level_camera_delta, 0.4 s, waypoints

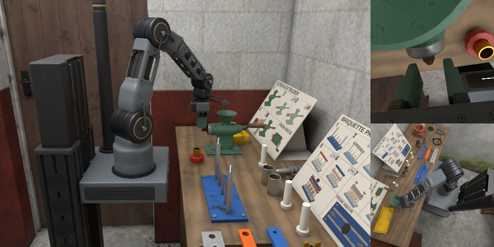R 74 432 1267, 1 100 -1, 7 -1 -100, 32. Base. Camera 1366, 0 32 95, 100 -1 0

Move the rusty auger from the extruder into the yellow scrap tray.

R505528502500500500500 B500500500
